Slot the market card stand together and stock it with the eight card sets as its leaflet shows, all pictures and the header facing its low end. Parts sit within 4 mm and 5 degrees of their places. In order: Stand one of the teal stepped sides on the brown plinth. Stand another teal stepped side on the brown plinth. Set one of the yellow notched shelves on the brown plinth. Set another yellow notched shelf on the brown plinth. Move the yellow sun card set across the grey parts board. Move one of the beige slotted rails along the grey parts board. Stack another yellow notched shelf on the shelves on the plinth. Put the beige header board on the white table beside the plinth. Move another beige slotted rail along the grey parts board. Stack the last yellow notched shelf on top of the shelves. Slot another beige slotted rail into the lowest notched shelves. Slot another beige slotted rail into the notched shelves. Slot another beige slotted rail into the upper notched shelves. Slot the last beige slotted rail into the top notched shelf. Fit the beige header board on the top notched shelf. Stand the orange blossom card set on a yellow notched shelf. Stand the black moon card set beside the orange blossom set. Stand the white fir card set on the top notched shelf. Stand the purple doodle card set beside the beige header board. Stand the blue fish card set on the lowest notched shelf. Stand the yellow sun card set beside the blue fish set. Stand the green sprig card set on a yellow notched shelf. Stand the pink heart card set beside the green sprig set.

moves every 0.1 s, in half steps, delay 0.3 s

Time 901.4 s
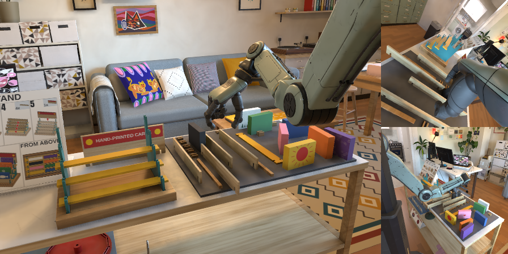C520 R527585486493600506406495468033t521519637i521591635m508553590r487549580e567547414

R581536538496498493500t500503499
R568550532492498493500t500500499
R544556521492500493500t500500499i500499500
R523554513491500495500i500499500
R509546505t500503500i500497499m500500497r500500498
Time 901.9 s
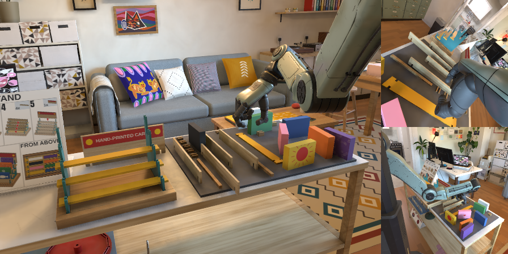C520 R550594497497600504406498466023t522526629i523586630m508553590r487549580e575540424

R502536501499500498500t500500501i500499500m500500499r500500501
R500520500t500501500i499501500r500500501
Rm500500502r500500501
Ri500501500m500500501
R499500498
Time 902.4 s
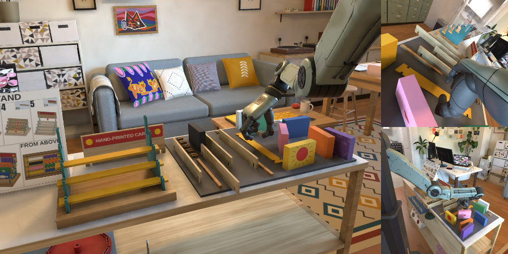C520 R554605498499600499406499466022t522527629i523584630m508553589r487548580e577535429

hold
hold
hold
R500516500
R500532500
R500532500
